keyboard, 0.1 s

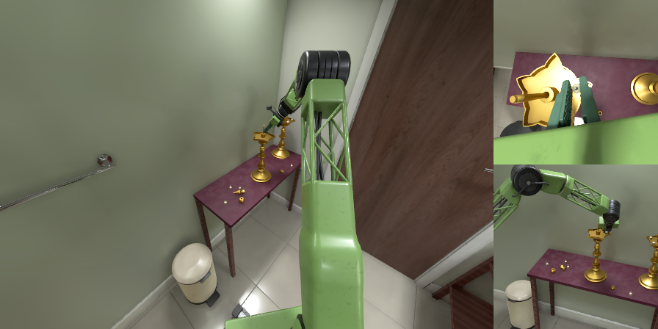R 113 475 1033, -55 80 23, 39 0 92, 15. Base. Head -9 35. Camera 1504, 0 58 81, 100 0 0

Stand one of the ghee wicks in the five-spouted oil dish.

> z15
